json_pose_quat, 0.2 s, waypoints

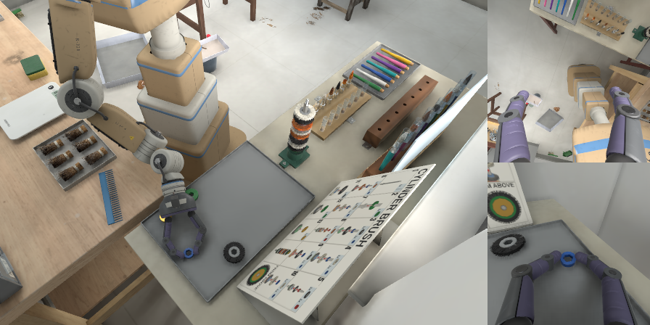R 402 -637 15, 56 -72 -40, -79 -61 -1, 21, tips 0 -20 146, 0 18 146. L 421 213 479, 0 0 -100, 0 -100 0, 126, tips 0 75 146, 0 -74 147. Base. Camera 622 -822 804, -20 51 -83, 93 37 1
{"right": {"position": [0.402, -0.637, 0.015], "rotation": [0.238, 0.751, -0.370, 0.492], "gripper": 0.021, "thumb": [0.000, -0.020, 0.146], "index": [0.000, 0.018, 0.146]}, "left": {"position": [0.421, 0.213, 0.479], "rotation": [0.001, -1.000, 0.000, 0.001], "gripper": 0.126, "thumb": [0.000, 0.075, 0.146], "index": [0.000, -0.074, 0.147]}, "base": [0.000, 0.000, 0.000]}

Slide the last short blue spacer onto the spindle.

{"right": {"position": [0.401, -0.637, 0.026], "rotation": [0.240, 0.753, -0.369, 0.490], "gripper": 0.006, "thumb": [0.000, -0.010, 0.143], "index": [0.000, 0.007, 0.142]}}
